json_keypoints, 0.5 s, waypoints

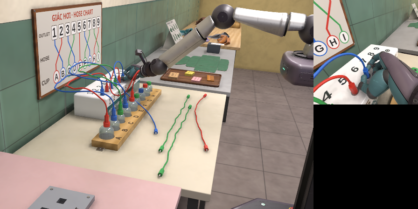R 868 -93 106, 76 14 -63, 30 -94 15, 5, tips 22 33 106, 18 63 108, 7 45 63, -10 43 56, -22 42 51. Base. Camera 369 1385 566, 19 -92 -35, -97 -23 6
{"arm": {"points": [776.3, -109.9, 181.7, 863.9, -81.4, 103.7, 871.5, -105.3, 107.6], "thumb": [21.6, 33.3, 105.7], "index": [18.1, 62.6, 108.3], "middle": [6.6, 44.8, 62.7], "ring": [-10.1, 43.0, 56.1], "little": [-21.8, 42.4, 50.9]}, "base": [0.0, 0.0, 0.000]}

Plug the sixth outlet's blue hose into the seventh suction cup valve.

{"arm": {"points": [700.8, -149.1, 248.1, 779.5, -100.9, 169.5, 796.8, -129.9, 176.6], "thumb": [17.9, 26.6, 106.6], "index": [17.6, 68.3, 107.4], "middle": [6.6, 43.5, 73.8], "ring": [-10.0, 40.4, 64.1], "little": [-21.2, 40.0, 56.9]}}
